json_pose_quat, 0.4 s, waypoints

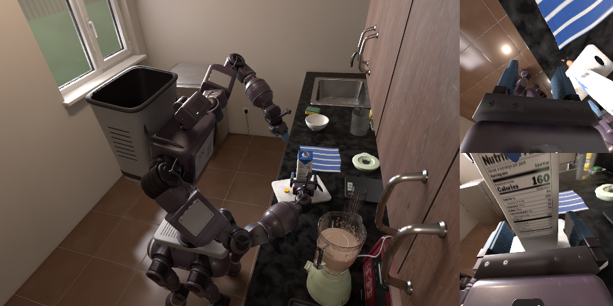R 567 219 117, -9 100 0, 100 9 0, 94. L 420 467 180, 27 20 -94, 74 -67 7, 60. Camera 613 -850 1054, -29 75 -59, 95 30 -8
{"right": {"position": [0.567, 0.219, 0.117], "rotation": [0.523, -0.477, -0.520, -0.478], "gripper": 0.094}, "left": {"position": [0.420, 0.467, 0.180], "rotation": [0.037, -0.900, -0.402, -0.166], "gripper": 0.060}}

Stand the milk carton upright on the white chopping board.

{"right": {"position": [0.572, 0.157, 0.134], "rotation": [0.524, -0.476, -0.520, -0.478]}}
